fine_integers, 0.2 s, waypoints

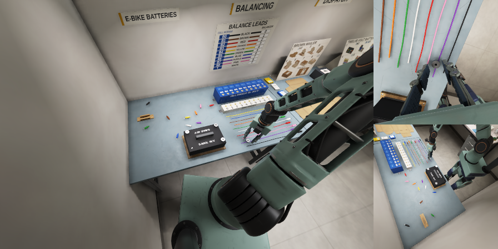R 403 -213 48, 0 -1 -100, -59 -81 0, 38. Base. Camera -9 142 752, 56 6 -83, 10 -99 0
40265,-21313,4830,29824,-9721,57,3830,0,0,0

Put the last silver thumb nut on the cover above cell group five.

40275,-21412,3230,29817,-9723,67,3830,10,3,0
